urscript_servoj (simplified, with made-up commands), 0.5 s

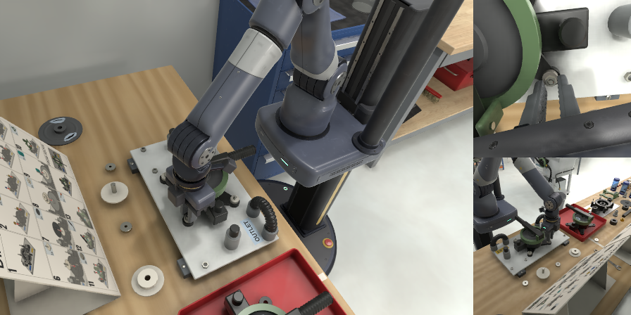R joints -18 43 88 0 49 7, 496 145 41, 0 0 -100, -19 98 0, 17. Torso joints 543. Base. Camera 709 546 740, -42 -53 -74, -86 50 13
servoj([-0.3184, 0.7462, 1.5397, 0.0016, 0.8572, 0.1229])
rq_move(215)
set_torso([0.543])
set_base([0.000, 0.000, 0.0000])

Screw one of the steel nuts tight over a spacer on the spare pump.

servoj([-0.3179, 0.7462, 1.5368, 0.0062, 0.8638, -1.0294])
